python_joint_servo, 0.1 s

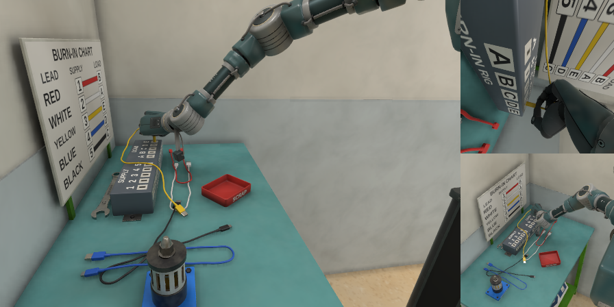R joints 65 45 -116 56 3 -56 65, 616 -538 905, 1 -88 -47, 100 -3 8, 0, tips 18 41 106, 19 50 107, 7 45 62, -10 43 55, -22 42 51. Torso joints 847. Base. Camera 526 333 1194, -18 -90 -39, -98 18 4
arm.servo_j([1.130, 0.782, -2.026, 0.973, 0.056, -0.983, 1.131])
arm.gripper.move(0.000)
arm.move_thumb(0.018, 0.041, 0.106)
arm.move_index(0.019, 0.050, 0.107)
arm.move_middle(0.007, 0.045, 0.062)
arm.move_ring(-0.010, 0.043, 0.055)
arm.move_little(-0.022, 0.042, 0.051)
torso.move(0.847)
base.move(0.000, 0.000, 0.000)

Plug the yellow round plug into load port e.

arm.servo_j([1.131, 0.763, -2.071, 0.960, 0.076, -0.972, 1.155])
arm.move_thumb(0.019, 0.052, 0.099)
arm.move_index(0.022, 0.039, 0.100)
arm.move_ring(-0.010, 0.043, 0.056)
arm.move_little(-0.021, 0.041, 0.051)
torso.move(0.845)
